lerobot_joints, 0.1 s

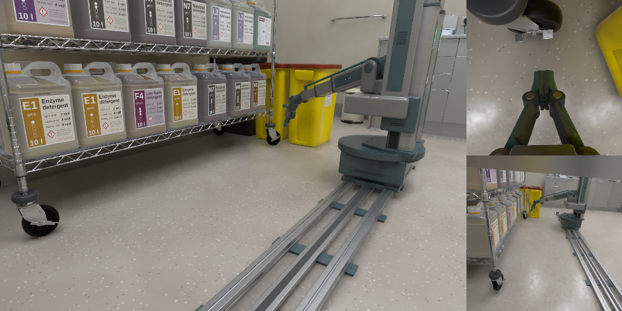R joints 27 71 146 141 3 -46 -5, 769 -364 192, 40 -17 -90, -40 -92 0, 0. Torso joints 147. Base. Camera -349 1817 655, 57 -77 -28, -80 -60 1
{"j1.pos": 27.4, "j2.pos": 71.2, "j3.pos": 146.1, "j4.pos": 141.0, "j5.pos": 2.6, "j6.pos": -45.6, "j7.pos": -5.4, "grip.pos": 0, "t1.pos": 147.1, "forward.pos": 0.0, "left.pos": 0.0, "turn_left.pos": 0.0}

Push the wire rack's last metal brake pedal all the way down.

{"j1.pos": 27.8, "j2.pos": 71.4, "j3.pos": 147.5, "j4.pos": 142.5, "j5.pos": 2.3, "j6.pos": -45.5, "j7.pos": -5.4, "grip.pos": 1, "t1.pos": 147.1, "forward.pos": 0.0, "left.pos": 0.2, "turn_left.pos": 0.0}
